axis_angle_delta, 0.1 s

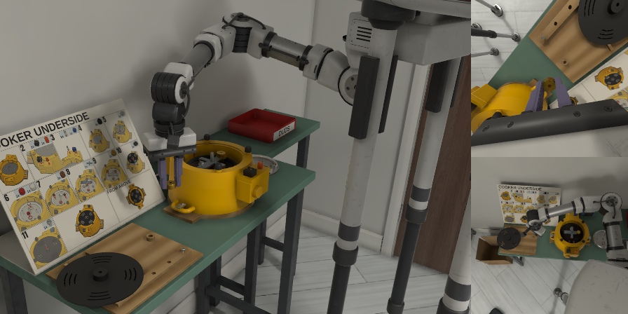R 415 456 914, 0 0 -100, 27 96 -1, 23. Base. Camera -461 1044 1447, 68 -61 -41, -65 -76 4

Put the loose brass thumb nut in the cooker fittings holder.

position: -2.6 4.6 -1.2; rotation: 0.02 0.01 -1.00 27.0; gripper: 0.0
base: 0.0 0.0 0.0
